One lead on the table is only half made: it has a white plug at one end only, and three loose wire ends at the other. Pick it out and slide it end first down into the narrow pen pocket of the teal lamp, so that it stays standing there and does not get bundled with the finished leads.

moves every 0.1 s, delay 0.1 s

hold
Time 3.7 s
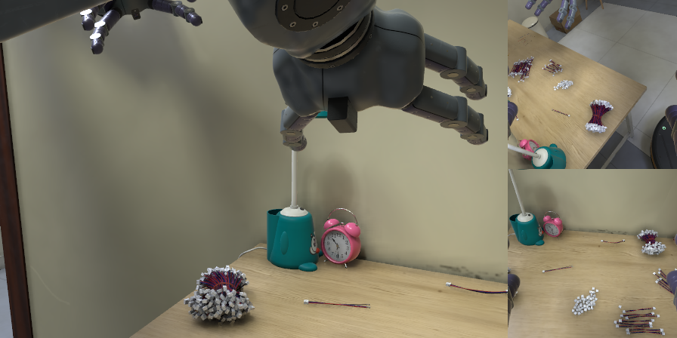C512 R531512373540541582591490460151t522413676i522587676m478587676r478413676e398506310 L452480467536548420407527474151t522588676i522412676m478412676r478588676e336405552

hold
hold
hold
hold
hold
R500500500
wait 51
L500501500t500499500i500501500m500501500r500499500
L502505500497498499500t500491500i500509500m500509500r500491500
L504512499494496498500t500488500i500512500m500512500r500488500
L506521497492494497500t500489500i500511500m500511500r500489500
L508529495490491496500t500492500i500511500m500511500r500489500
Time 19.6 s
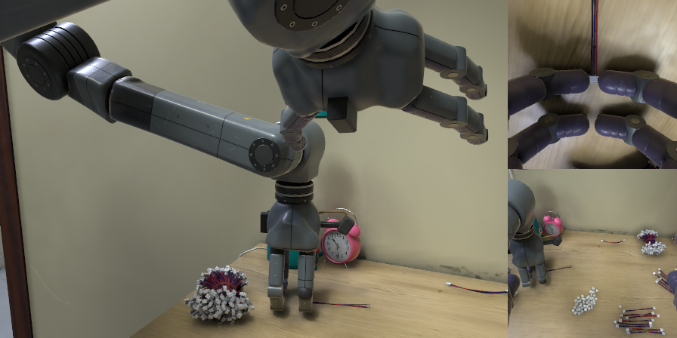C512 R531512373540541582591490460151t522413676i522587676m478587676r478413676e398506310 L514595435500600500485500401005t522513655i522489655m478489655r478511655e416496465

Lt500501500i500501500m500500501r500500501
Lt500499499i500503498m500502498r500498498
Lt500498498i500505497m500503497r500497497
Li500504498m500503498r500497498
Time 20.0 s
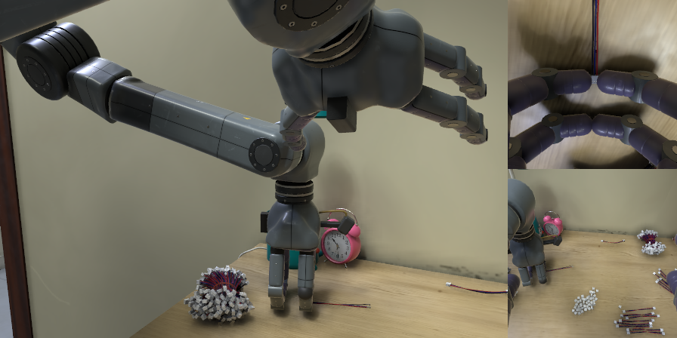C512 R531512373540541582591490460151t522413676i522587676m478587676r478413676e398506310 L514595435500600500485500401003t522513655i522490655m478492655r478509656e416496465

Lt500497499i500505498m500503498r500496498
Lm500503499
Lr500497499
hold
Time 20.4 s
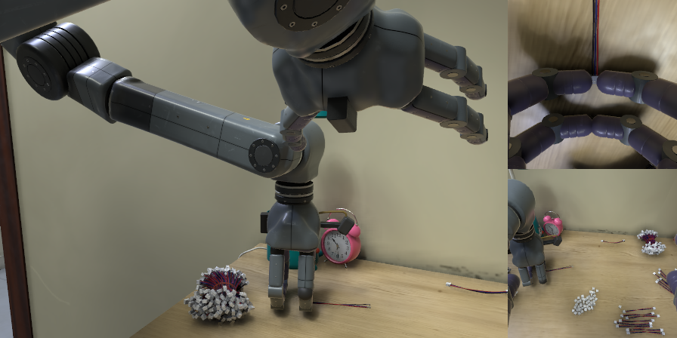C512 R531512373540541582591490460151t522413676i522587676m478587676r478413676e398506310 L514595435500600500485500401003t522512655i522490655m478492654r478508654e416496465

hold
hold
hold
L499499500
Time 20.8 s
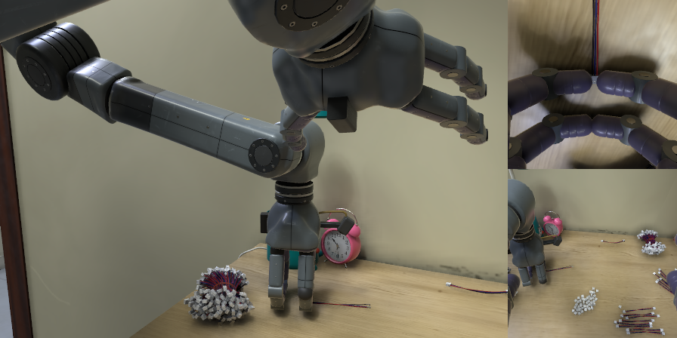C512 R531512373540541582591490460151t522413676i522587676m478587676r478413676e398506310 L514595435500600500485500401003t522512655i522490655m478492655r478508655e416496465

L499495500
L500490501
L500486501t500496498i500506497m500505498r500495498
L499482500
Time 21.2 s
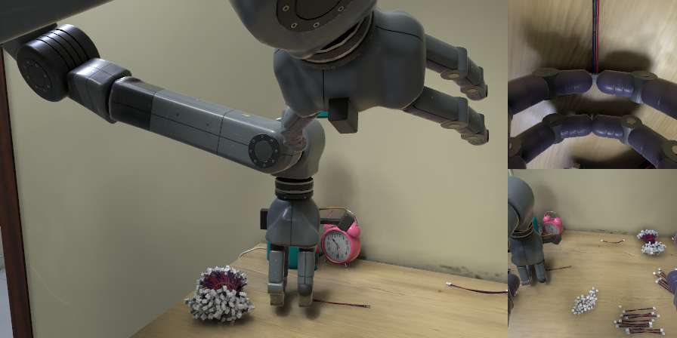C512 R531512373540541582591490460151t522413676i522587676m478587676r478413676e398506310 L514593436500600500485500401003t522512655i522490656m478492655r478508655e415497466

L500481499
L500488500
L500496500
hold
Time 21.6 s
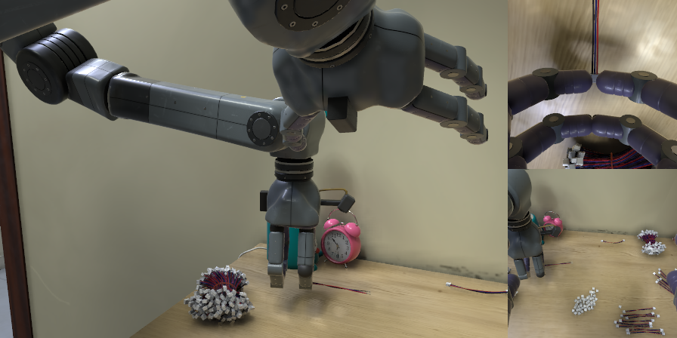C512 R531512373540541582591490460151t522413676i522587676m478587676r478413676e398506310 L514586435500600500485500401003t522512656i522490656m478493655r478508655e414499469

hold
hold
L504494501502504497500
L508487502504508494500
